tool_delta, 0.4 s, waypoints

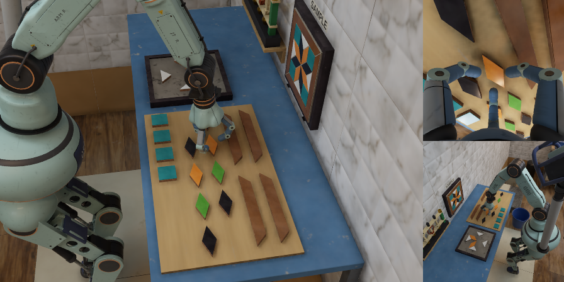R 4 976 1023, 10 99 2, 64 -5 -77, 46, tips 0 -32 133, 27 16 133, -26 15 133. Base. Camera 1003, 1 69 73, 100 -1 0

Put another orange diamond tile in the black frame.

R499499516500500501501t500500500i499499500m500500500 B500500500
